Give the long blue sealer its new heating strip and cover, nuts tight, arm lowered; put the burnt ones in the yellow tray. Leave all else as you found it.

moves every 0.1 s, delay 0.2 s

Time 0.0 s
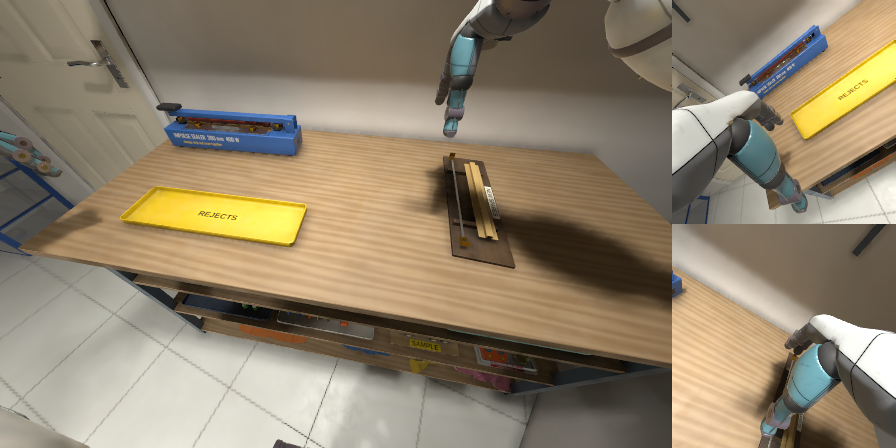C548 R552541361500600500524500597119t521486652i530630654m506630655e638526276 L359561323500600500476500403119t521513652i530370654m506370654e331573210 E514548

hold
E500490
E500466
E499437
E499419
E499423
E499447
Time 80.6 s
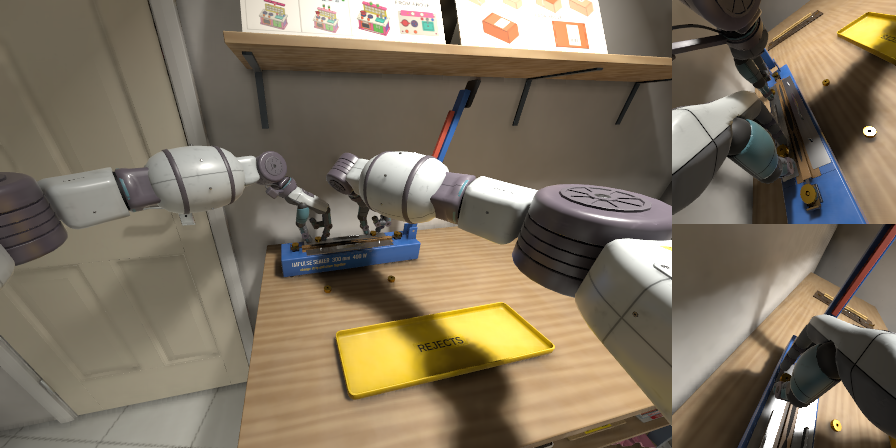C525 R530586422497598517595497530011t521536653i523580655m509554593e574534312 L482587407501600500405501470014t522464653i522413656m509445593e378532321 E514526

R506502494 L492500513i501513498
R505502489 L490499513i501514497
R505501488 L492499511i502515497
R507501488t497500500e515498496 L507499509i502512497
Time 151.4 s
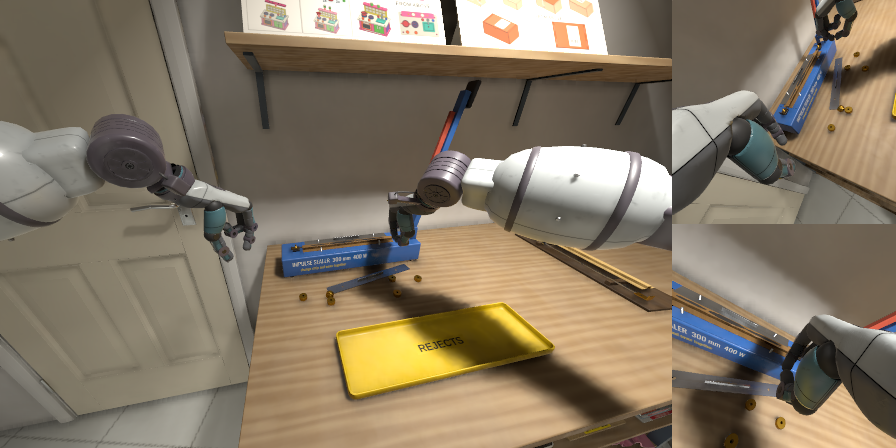C525 R541580392499600506490494599000t524547633i527571635m508554589e627527284 L444566357500600500452500412014t521466653i523417654m508446593e336531272 E514526

R459499529498500499500t500499500e458495531
R459501529498500499500e456499530
R460499528498500500500m500500501e456499527
R463501525498501500500e457500524
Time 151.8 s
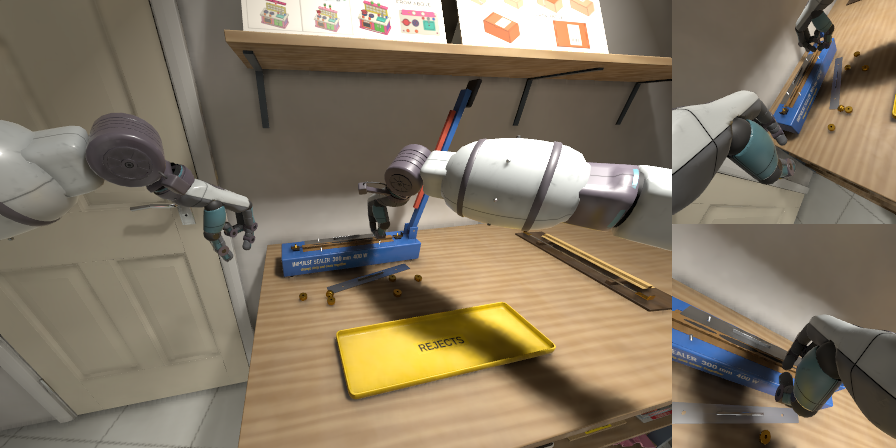C525 R525579402500600502490498599000t524545633i527572635m508554592e610525296 L444566357500600500452500412014t521466653i523417654m508446593e336530272 E514526

R470504521
R478510515500500499500
R488513509
R495511505500500500500
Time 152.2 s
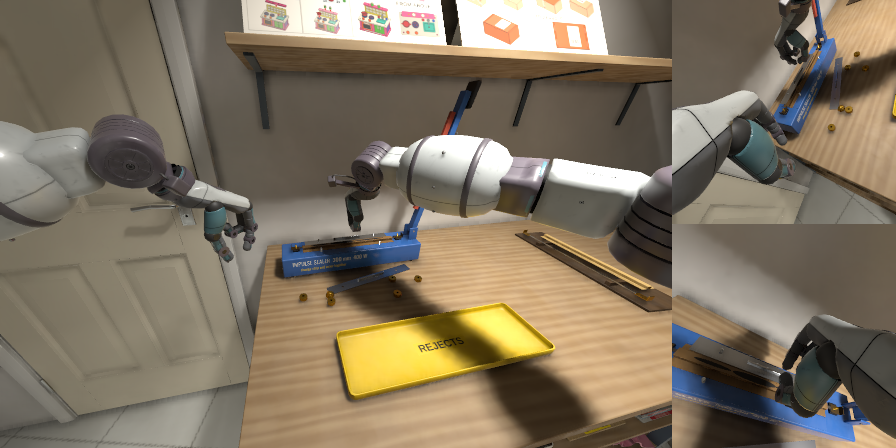C525 R511581412500600499491501600000t524545633i527572635m508554593e594527305 L444567357500600500452500412014t521466653i523417654m508446593e336531272 E514526

R499506502
R499502500
hold
hold
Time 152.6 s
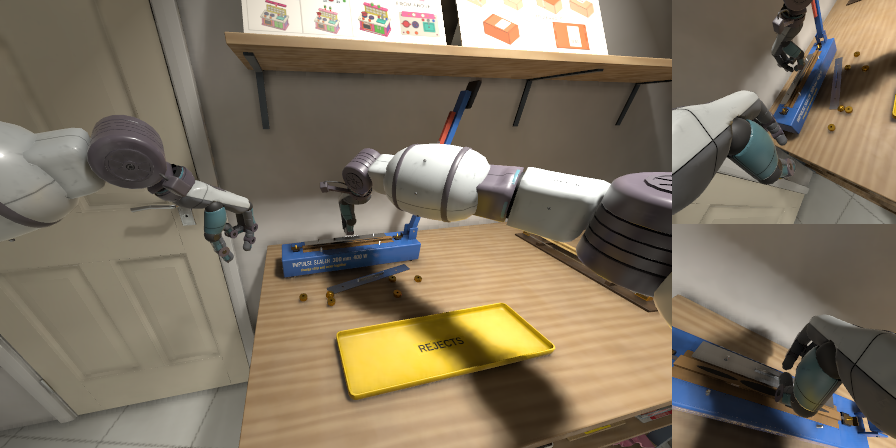C525 R508585414500600498491502600000t524545633i527572635m508554593e592529306 L444567357500600500452500412014t521466653i523417654m508446593e336531272 E514526

R500506501
R500513501
R499517501
R499515500
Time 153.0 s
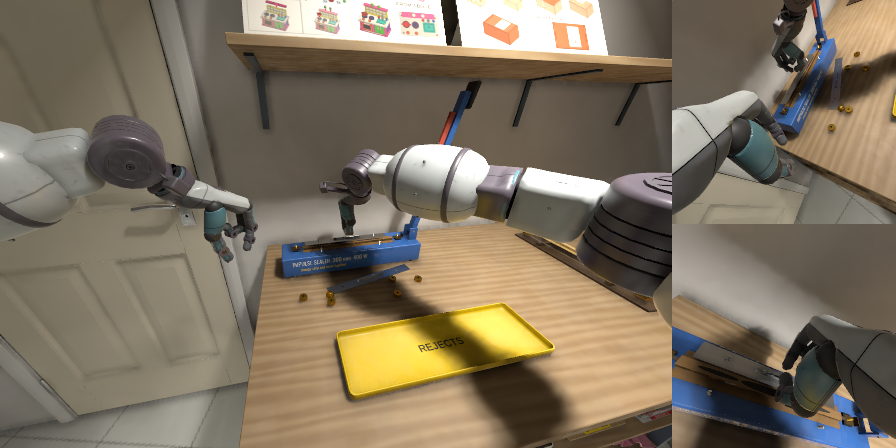C525 R508587414500600498491502600000t524545633i527572635m508554593e592531306 L444567357500600500452500412014t521466653i523417654m508446593e336531272 E514526

R500511500
R500506500e500500500
hold
hold
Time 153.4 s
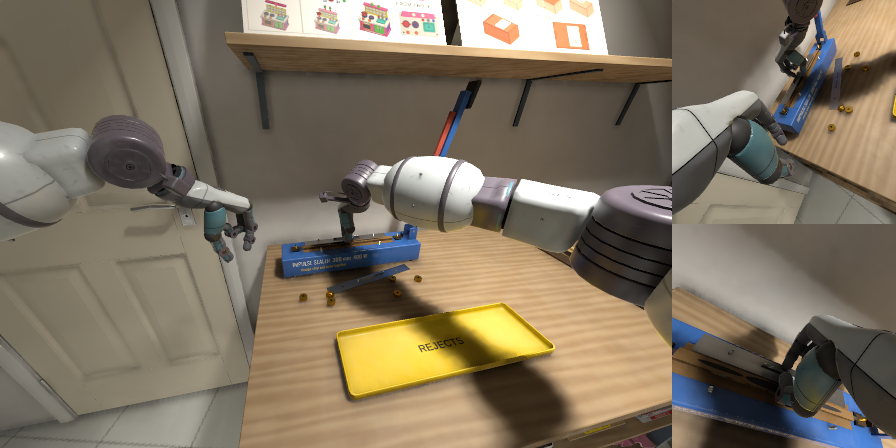C525 R508592414500600498491502600000t524545633i527572635m508554593e592533307 L444567357500600500452500412014t521466653i523417654m508446593e336531272 E514526

hold
Rt500502501i500497500
Rt500504501i500495500
hold
Rt500498500i500495500
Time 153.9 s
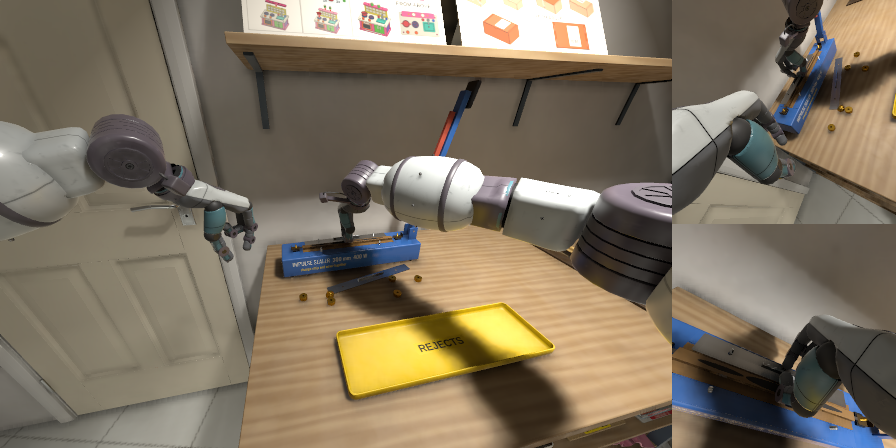C525 R508592414500600498491502600000t524546633i527571635m508554593e592532307 L444567357500600500452500412014t521466653i523417654m508446593e336531272 E514526

R501503500t501501499i501498499m500500499
R501504498t501502498i501498498m500500497
Rt501505499i501497498m500499496
Ri500496498m500500496
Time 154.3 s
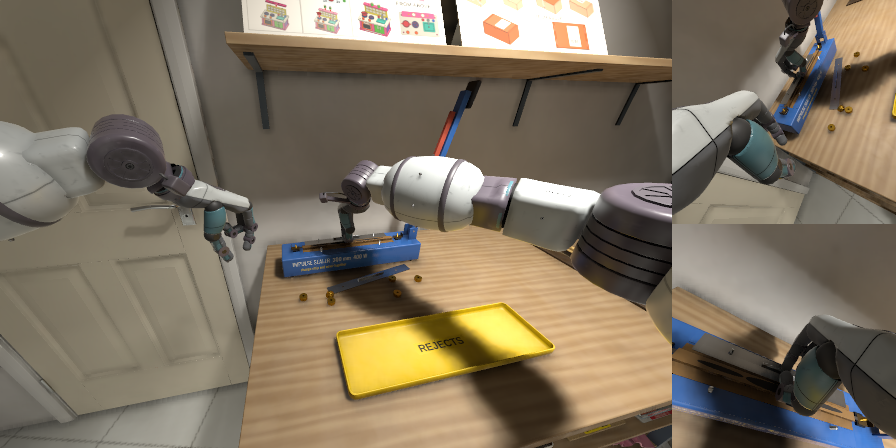C525 R508592414500600498491502600000t524547632i528567635m509554592e592532306 L444567357500600500452500412014t521466653i523417654m508446593e336531272 E514526

Rt500504499i500495498m500500496
R500502500t501505498i501494497m500500496
R500501500i501493497m500500496
R500500500
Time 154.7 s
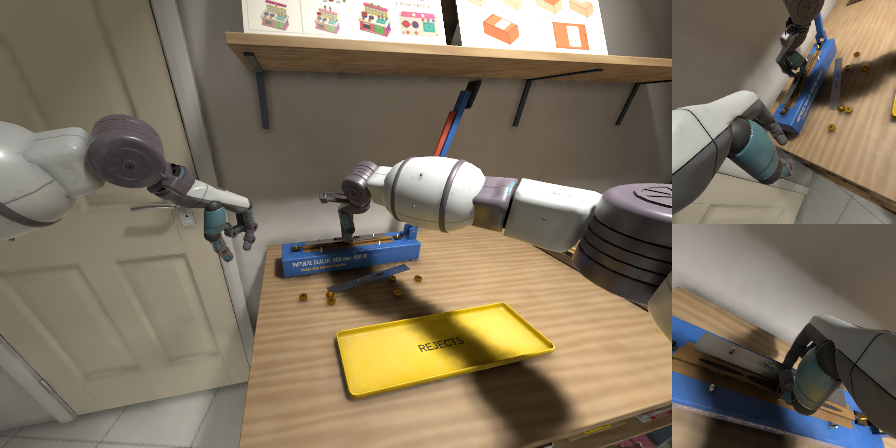C525 R508592414500600499491501600000t524549632i527568635m509554587e592532306 L444567357500600500452500412014t521466653i523417654m508446593e336531272 E514526

R501498499t501506498i501493496m500500496
R501495499
R500494500
R500492500i502492495m500501498
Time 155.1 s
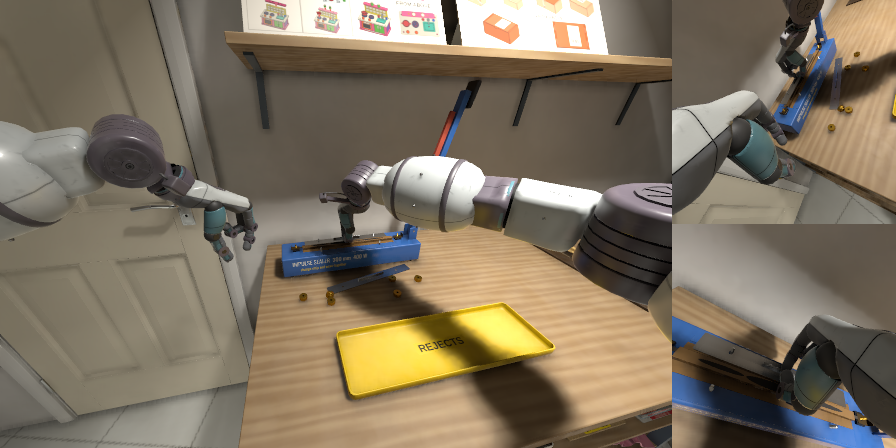C525 R508591414500600498491502600000t524549632i527568636m509554582e593532306 L444567357500600500452500412014t521466653i523417654m508446593e336531272 E514526

R500492499
R500493499
R500494500t501506497i501491495m500501499
R500493500
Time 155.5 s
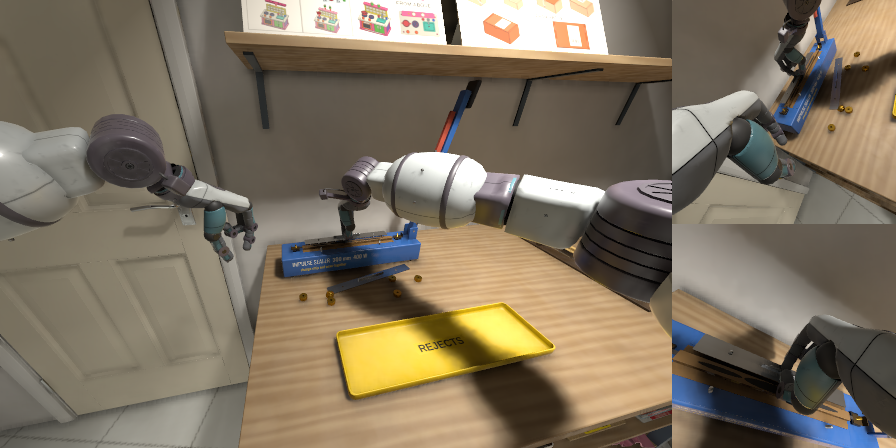C525 R508589414500600498491502600000t524549633i528568636m509555580e592531306 L444567357500600500452500412014t521466653i523417654m508446593e336531272 E514526

R500494500
hold
R500499500
R500499500
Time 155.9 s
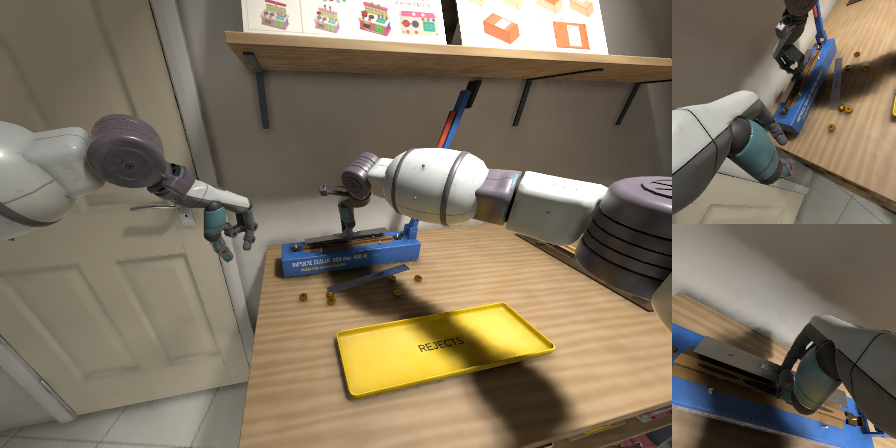C525 R508587414500600498491502600000t524549633i527568636m509556579e592530306 L444567357500600500452500412014t521466653i523417654m508446593e336531272 E514526

hold
R500496499500500502500
R501490498500500504500
R504489491500500504500e513496494
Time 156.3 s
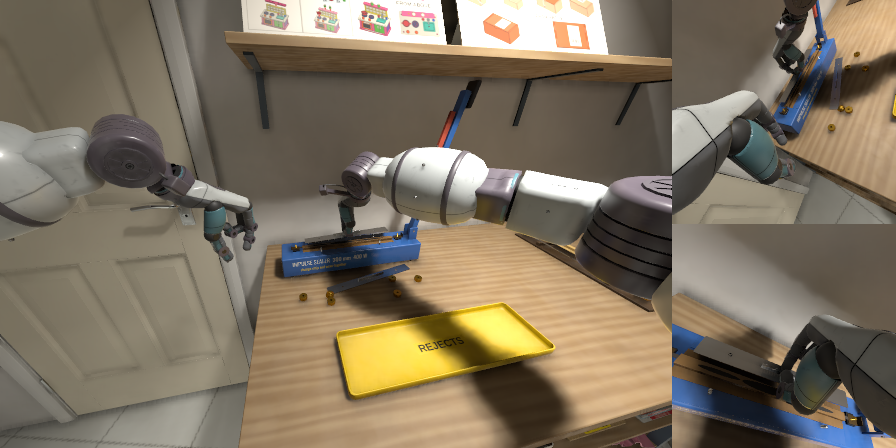C525 R508586414499600498491502600000t524549633i527568636m509556579e593530306 L444567357500600500452500412014t521466653i523417654m508446593e336531272 E514526

R507494480e519494491
R508497469500500501500e527495486
R511499461e532496483
R515500457e535497480
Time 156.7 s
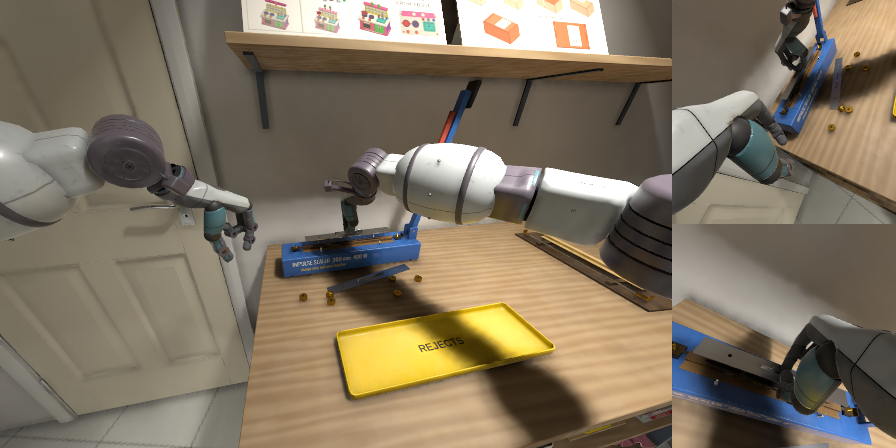C525 R510583406496600499491501600000t524549633i527568636m509556579e601528302 L444567357500600500452500412014t521466653i523417654m508446593e336531272 E514526

R521504456e538498476
R529505460e538499474
R537509465e541503470
R543512476e536507472
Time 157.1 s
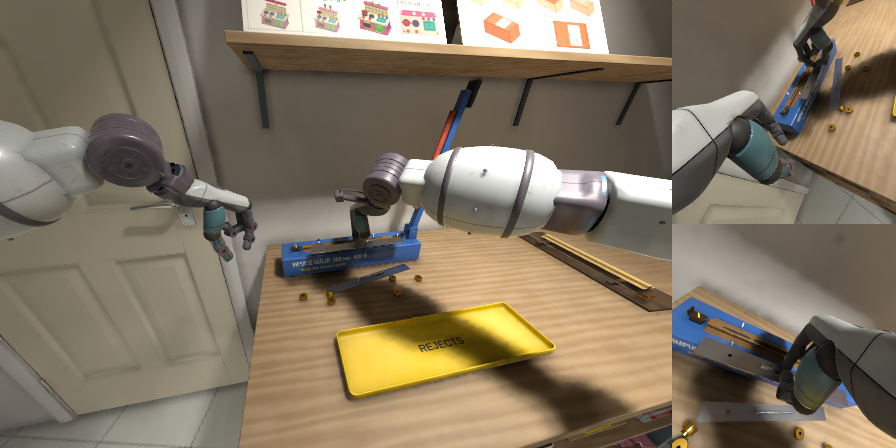C525 R519585388496600500491500600000t524549633i527568636m509556579e617528292 L444567357500600500452500413014t521466653i523417654m508446593e336531272 E514526

R548514490e533510473
R550514501e527509476
R550516506e523509478
R550512509
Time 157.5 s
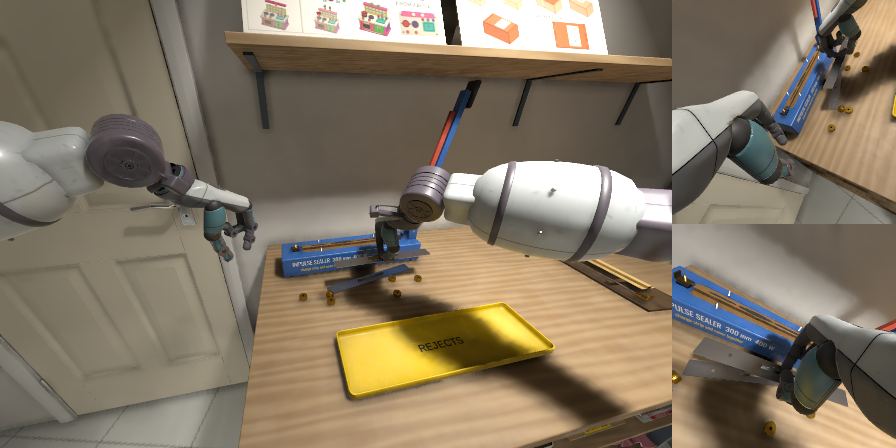C525 R538590382495600499491501600000t524549633i527568636m509556579e631531281 L444566357500600500452500412014t521466653i523417654m508446593e336531272 E514526

R550514508
R550513509
R550511510e515507483
R550510511e512505486
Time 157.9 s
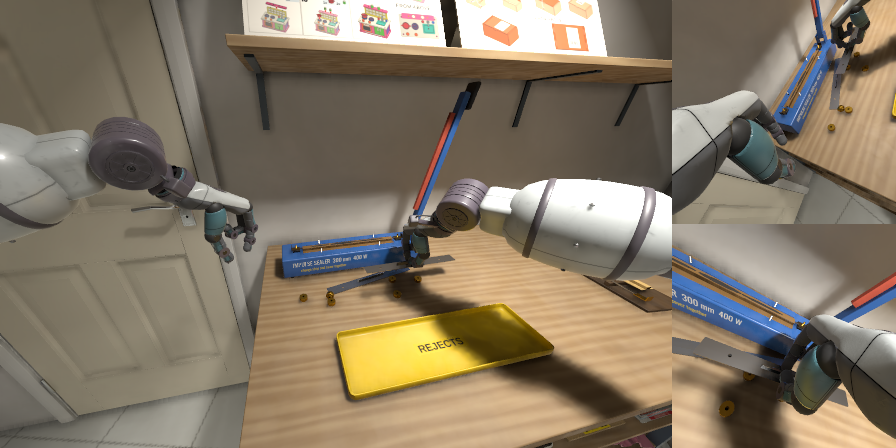C525 R559596387495600498491501600000t524549633i527568636m509556579e639537273 L444567357500600500452500412014t521466653i523417654m508446593e336531272 E514526

R550509512e511504486
R550507512
R550507513
R549507513
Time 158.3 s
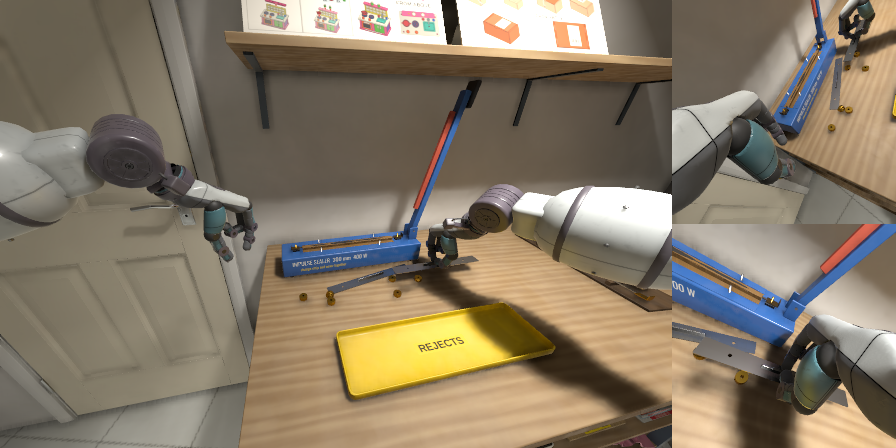C525 R580600392495600498491501600000t524549633i527568636m509556579e644538267 L444567357500600500452500412014t521466653i523417654m508446593e336531272 E514526

R546507513e504504494
R540508511
R534508508500499499500
R525512505
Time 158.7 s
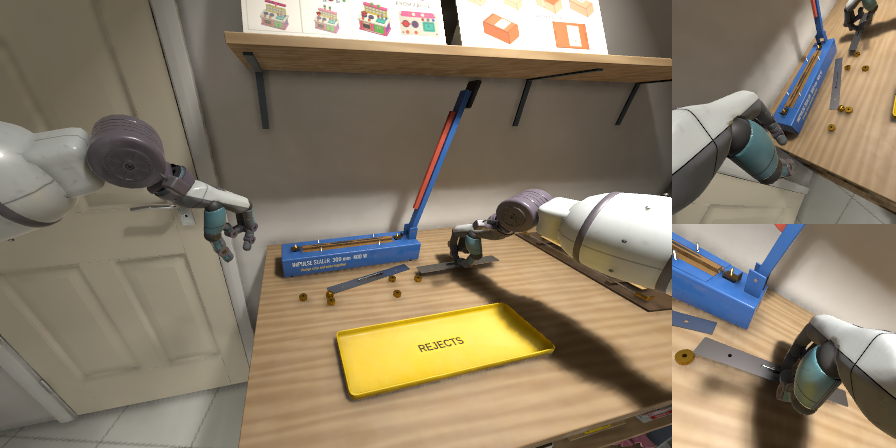C525 R600603397495600498491501600000t524549633i527568636m509556579e645541265 L444567357500600500452500412014t521466653i523417654m508446593e336531272 E514526

R515513504
R506513502
R502508500
R500503499
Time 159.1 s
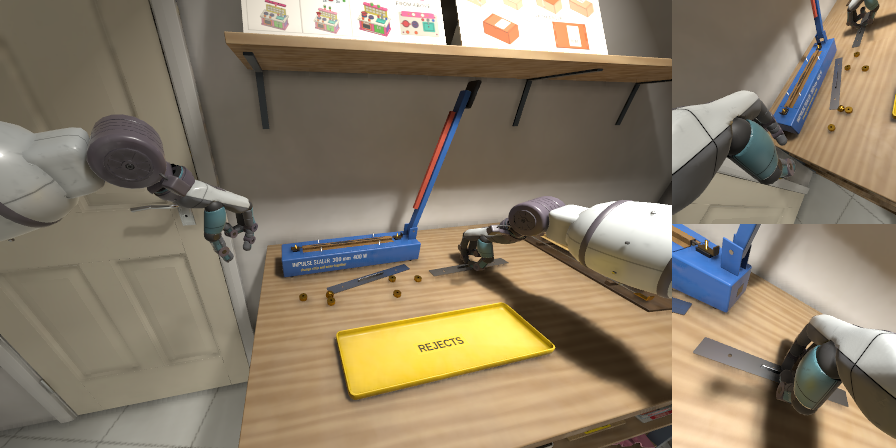C525 R607609399495600498490502599000t524549633i527568636m509556579e645545265 L444567357500600500452500412014t521466653i523417654m508446593e336531272 E514526

hold
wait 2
R500500500
hold
hold
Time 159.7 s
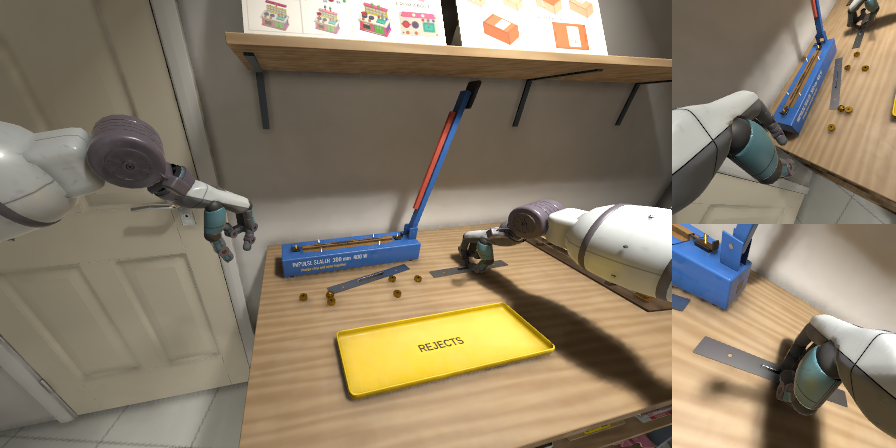C525 R607609399496600498490501599000t524548633i527568636m509556579e645545264 L444567357500600500452500412014t521466653i523417654m508446593e336531272 E514526

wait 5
Rt501505498i501494496
Rt500501499i500498499
Rt500499500i500501500
hold
Rt500499500i500502500
Rt500498500
Rt500496500i499504500
Rt500493500i499507500m500499505
Rt500491500i499509499m500498509
Rt500494500m500498509
Ri500503500m500500507
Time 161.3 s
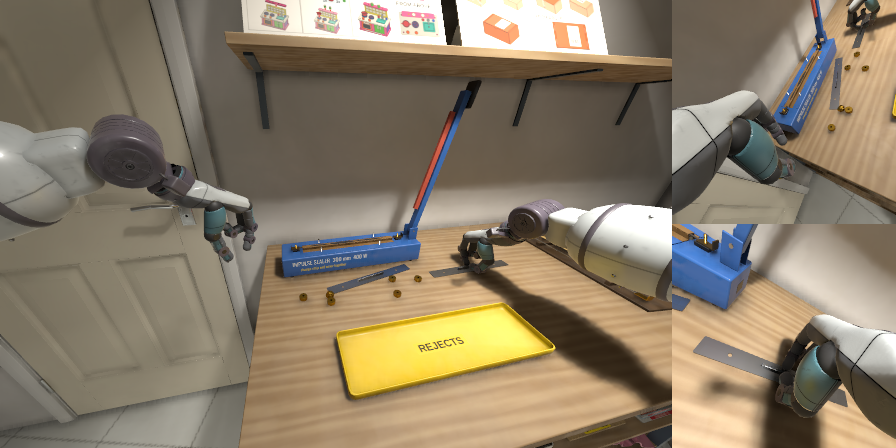C525 R607609399496600498490501599002t524542633i527574636m509555582e645545264 L444567357500600500452500412014t521466653i523417654m508446593e336531272 E514526

Rm500501505
R500499500
R500494500m500500502
R498487500m500500501
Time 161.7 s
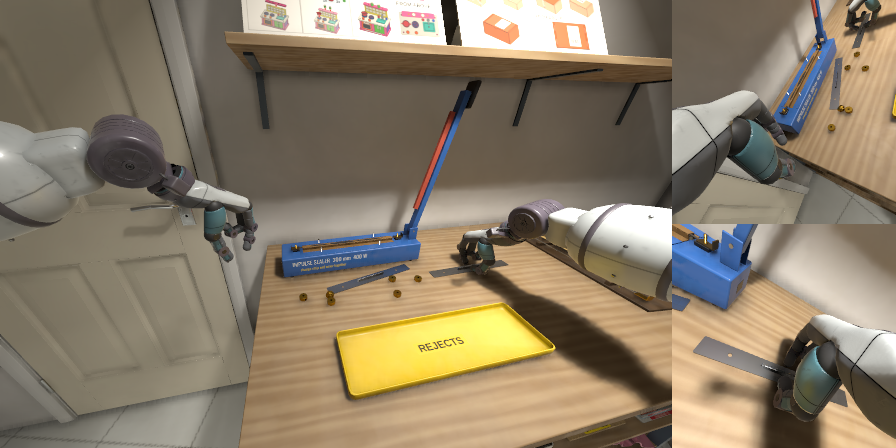C525 R607609399496600498490501599008t524538633i526579635m509554591e645545264 L444567357500600500452500412014t521466653i523417654m508446593e336531272 E514526

R494477499
R490469498
R485460498501500500500e500481499
R480456497501499500500e499478500
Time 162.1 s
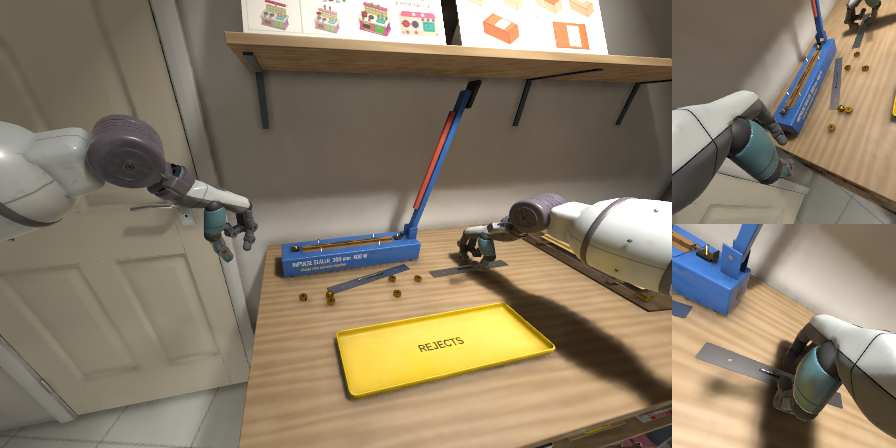C525 R605602398496600498490501599009t524538633i526579635m509554592e645542264 L444567357500600500452500412014t521466653i523417654m508446593e336531272 E514526

R472457496
R464466494500499499500
R457478493
R452490492e491489511
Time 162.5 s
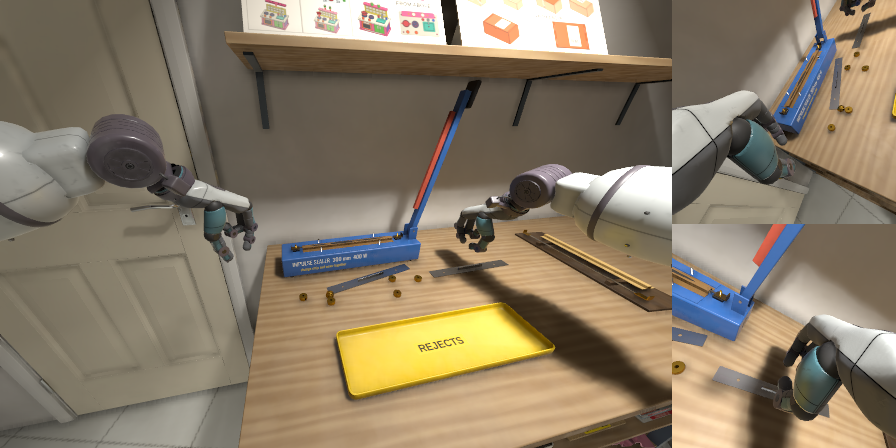C525 R596584397496600500489500599009t524538633i526579635m509554592e644533265 L444566357500600500452500412014t521466653i523417654m508446593e336531272 E514526

R449497492500499500500e490491512
R448498492e489493513
R448500491500499500500e488494514
R448500491e486495516
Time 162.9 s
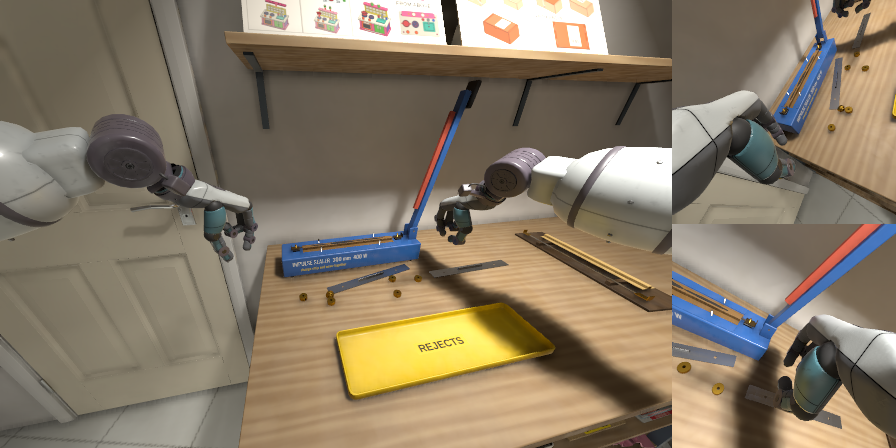C525 R575580393497600500488500599009t524538633i526579635m509554592e640530270 L444567357500600500452500412014t521466653i523417654m508446593e336531272 E514526

R448500491500499500500e485497517
R448500492e484495517
R449500493500499499500e480493520
R448500495e476494523
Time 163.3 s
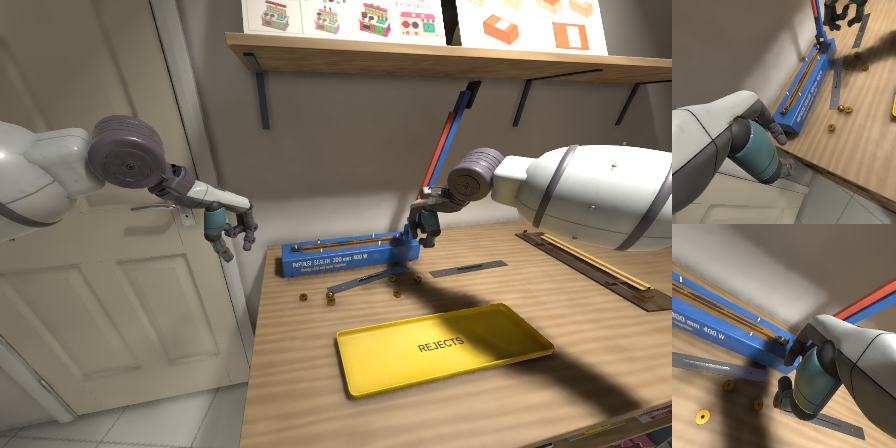C525 R553580389497600500487499599009t524538633i526579635m509554592e634528277 L444567357500600500452500412014t521466653i523417654m508446593e336531272 E514526

R448500502501499500500e473497525
R450500511e468498528
R454500522e463499530
R458500530501499499500e458499531
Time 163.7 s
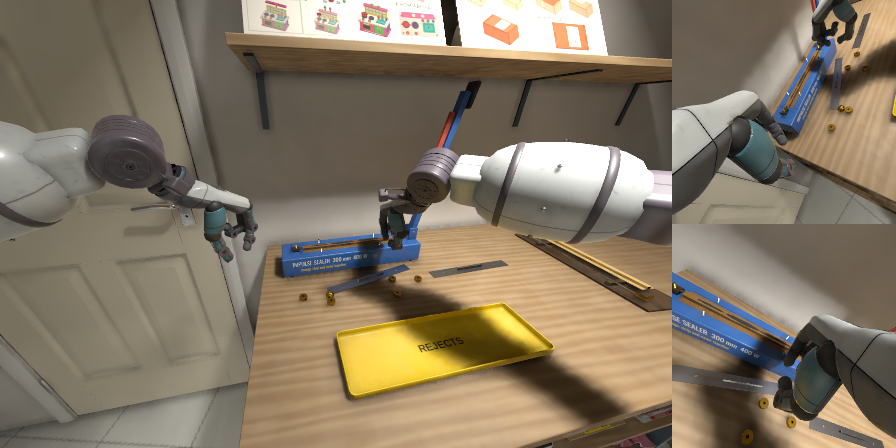C525 R532580389498600501486499599009t524538633i526579635m509554592e622526288 L444567357500600500452500412014t521466653i523417654m508446593e336531272 E514526

R464499533e460500527
R470501530e463500523
R477506525e472506517
R484508519e479505512
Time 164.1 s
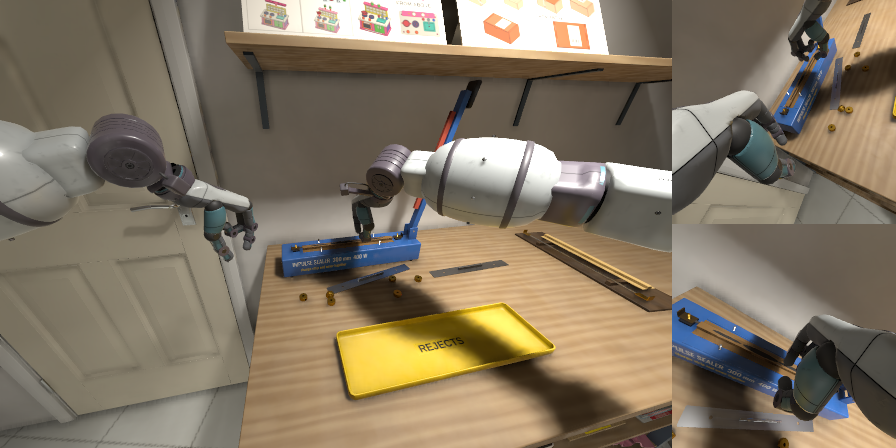C525 R515580401499600501485499599009t524538633i526579635m509554592e605526299 L444567357500600500452500412014t521466653i523417654m508446593e336531272 E514526

R492510511e489508507
R496506505e495503503
Re500505501
R500500501
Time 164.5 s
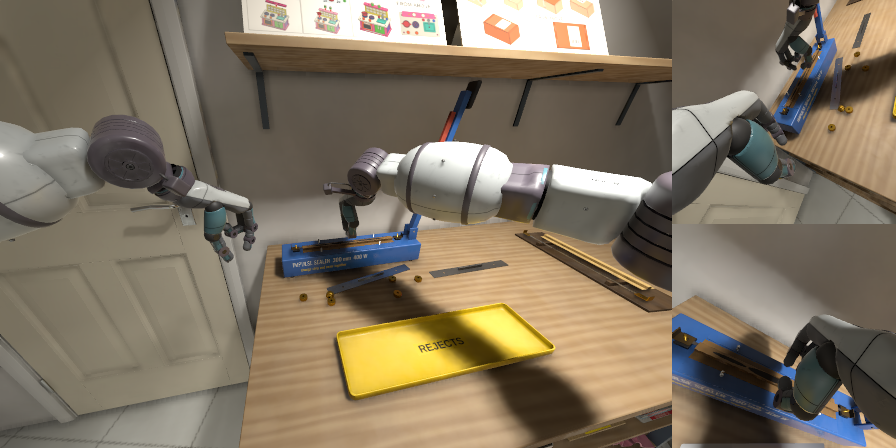C525 R508583407499600501485499599009t524538633i526579635m509554592e599528303 L444567357500600500452500412014t521466653i523417654m508446593e336531272 E514526

hold
R500500500
R500502499
R501507499500499499500
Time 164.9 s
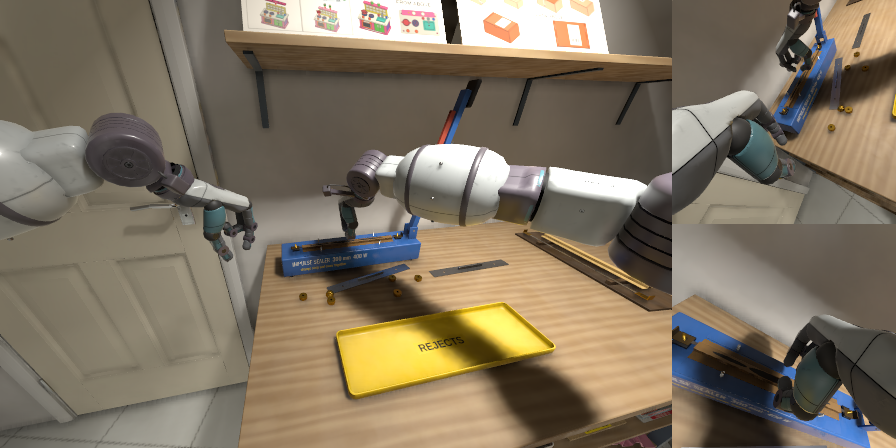C525 R508583408499600502485498599009t524538633i526579635m509554592e599528303 L444566357500600500452500412014t521466653i523417654m508446593e336531272 E514526

R502512500
R501516500
R501515499
R501510499
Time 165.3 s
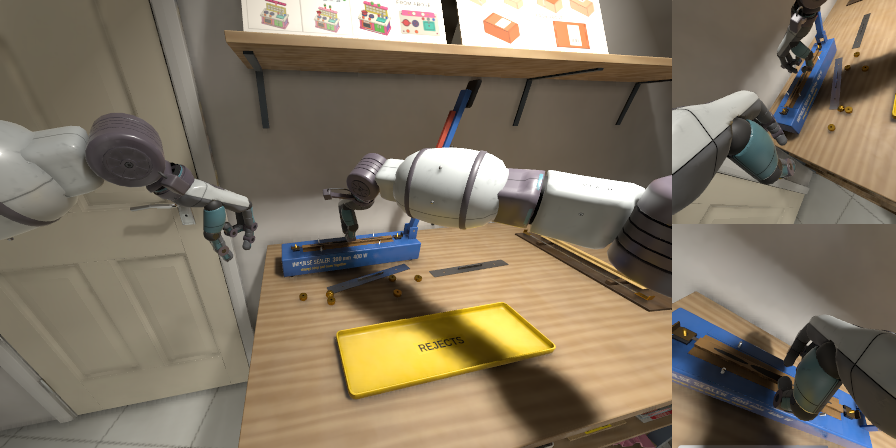C525 R509587407500600502484498599009t524538633i526579635m509554592e599530303 L444566357500600500452500412014t521466653i523417654m508446593e336531272 E514526

R501505500
R500502500
hold
hold
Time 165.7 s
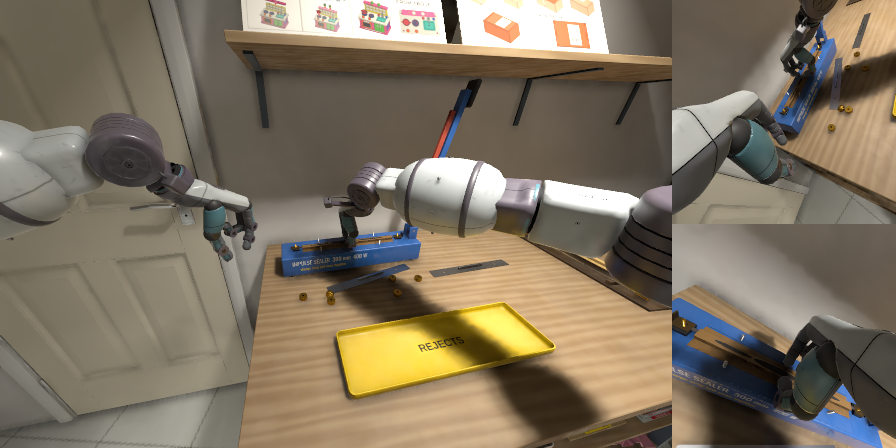C525 R509591407500600502484498599009t524538633i526579635m509554592e600532303 L444566357500600500452500412014t521466653i523417654m508446593e336531272 E514526

hold
Rt500503500i500496500
Rt500505500i500495500
Ri500495500
Ri501495500
Rt501502500i501495500
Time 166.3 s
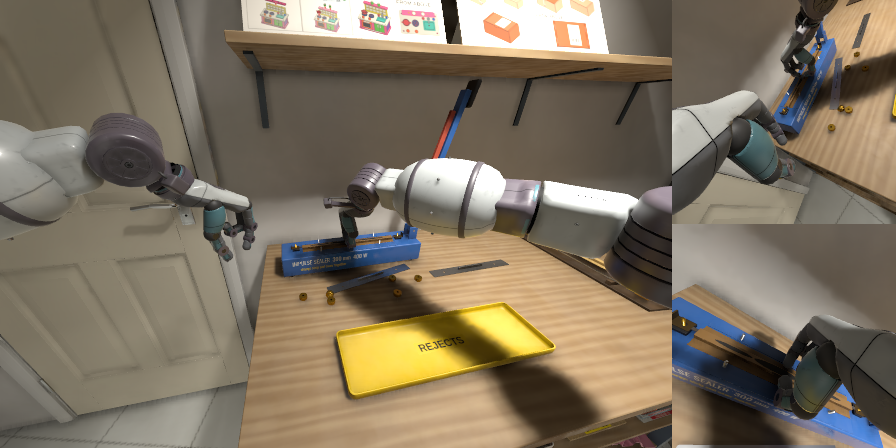C525 R509591407500600502484498599003t524541633i527575635m509554592e600532303 L444566357500600500452500412014t521466653i523417654m508446593e336531272 E514526

Rt501503500i501495500
R500501500500499500500t501499500i500499499
R500501500t500502498i500497497m500500499
Rt501504497i501495496m500499496e499496500
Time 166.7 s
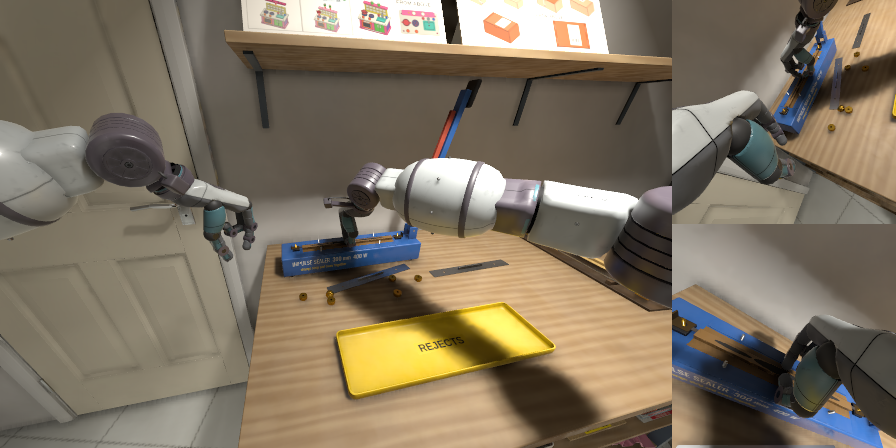C525 R509591407500600502484498599000t524543634i527571636m509554592e600532303 L444566357500600500452500412014t521466653i523417654m508446593e336531272 E514526

Rt500506497i501493497
Rm500500496
Rt501507497m500500496
Rm500500496
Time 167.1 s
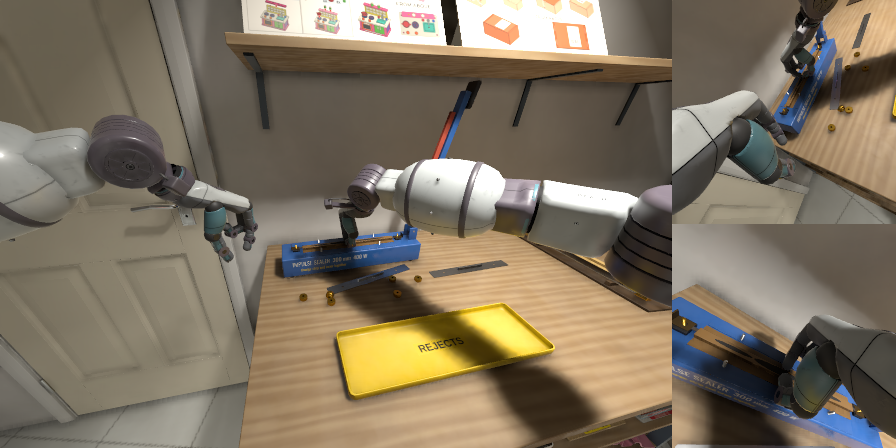C525 R509592407500600502484498599000t524542633i527571635m509554588e600532303 L444567357500600500452500412014t521466653i523417654m508446593e336531272 E514526

Rm500500496
R500499500
R500498500m500500496
R500496500
